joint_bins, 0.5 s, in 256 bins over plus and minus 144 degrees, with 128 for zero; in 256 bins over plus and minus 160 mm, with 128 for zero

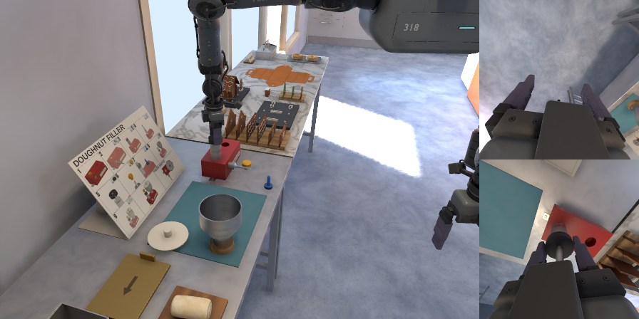R joints -46 88 -79 91 35 -2 159, -150 -599 164, 0 0 -100, -94 -33 0, 54. L joints 19 -7 -36 88 19 -107 18, 464 -5 271, 0 0 -100, 0 -100 0, 94. Torso joints 721. Base. Camera 1027 -455 827, -84 -4 -54, -5 100 0

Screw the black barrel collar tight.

128 128 128 128 128 128 128 178 128 128 128 128 128 128 128 255 128 128 128 128
